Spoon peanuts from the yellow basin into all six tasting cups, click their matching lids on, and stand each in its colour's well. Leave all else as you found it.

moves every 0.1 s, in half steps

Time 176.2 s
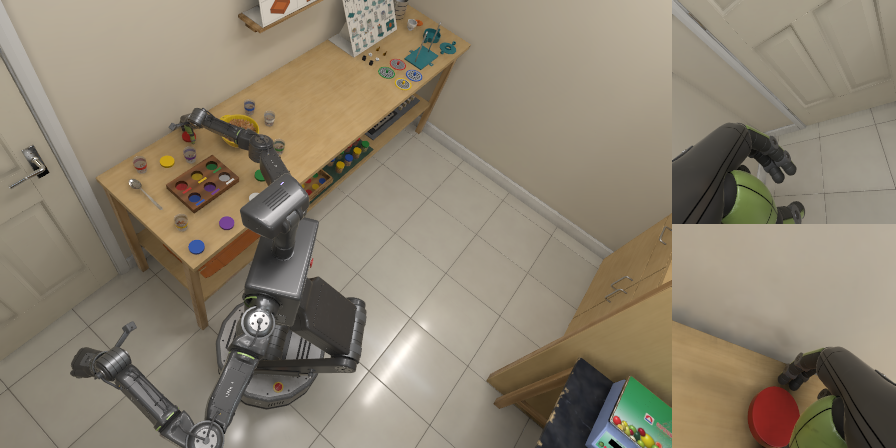C556 R401885593500600500446499584066t515507624i524587626m507589625r490541566l479540559e483829539 L387845335500600500596500473026t515474625i524433626m506433626r490460566l479461560e471811283

Rt500505500i500496500m500495500
Rt500505500i500496500m500495500
Rt500505500i500496500m500495500
Ri500496500m500495500
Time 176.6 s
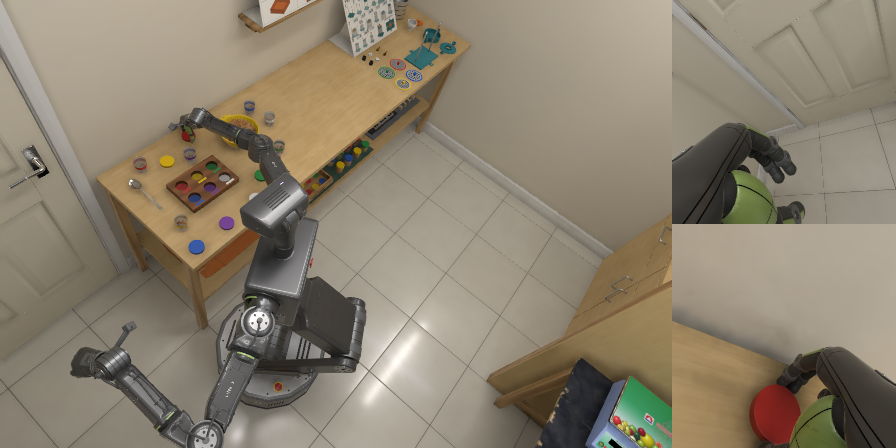C556 R401885593500600500446500584057t515512624i524583626m507584625r490541566l479540559e483829538 L387845335500600500596500473026t515474625i524433626m506433626r490460566l479461560e471811283

Rt500504500i500495500m500495500
R501496496500498500500t500499500i500501500m500495500
R496482487502496502500i500501500m500495500
R485466474503494504500t500507500i500497500m500498500r500500499
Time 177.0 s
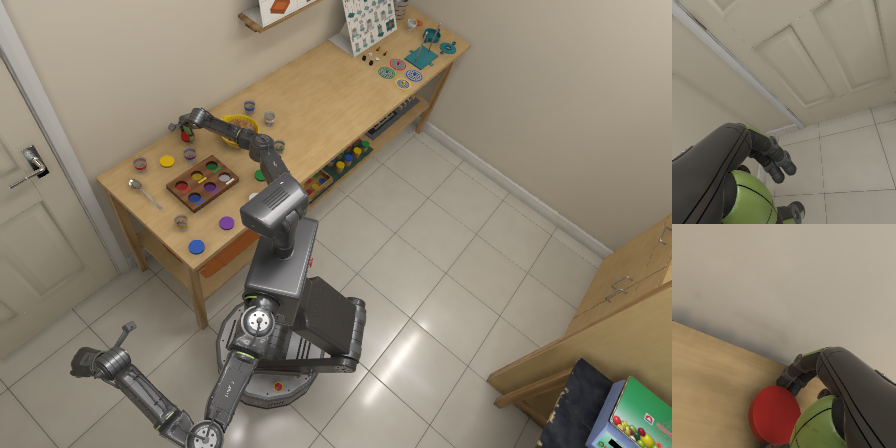C556 R400883592499600501444499583056t515510624i524583626m507580625r490541566l479540559e484828539 L387845335500600500596500473026t515474625i524433626m506433626r490460566l479461560e471811283

R470456452507490507500t501521497i499490499m499494498r500500497l500500498
R455456427511486510500t502533493i499484498m499488497
R448460419513484512500t502533492i499483497m499485496r500500497l501500497
R448462419513482512500t503533492i499481497m500483496r500500497
